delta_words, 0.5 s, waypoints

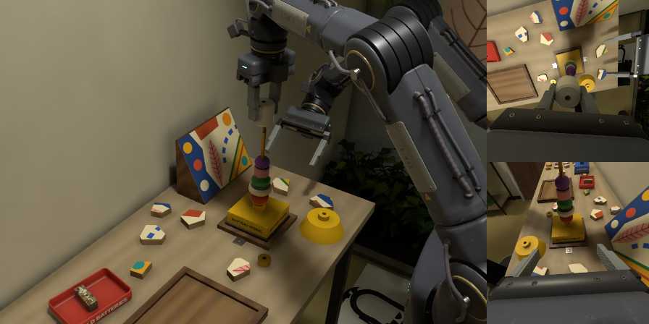R 142 653 1064, -43 56 -71, -85 1 53, 110. L 59 469 932, 0 100 0, 76 0 65, 43. Base. Camera 1566, 2 54 84, 100 -4 0

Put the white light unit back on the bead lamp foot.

R right 0 tipaway 0 L right 5 down 12 away 5 tipaway 0 close 10 B500500500
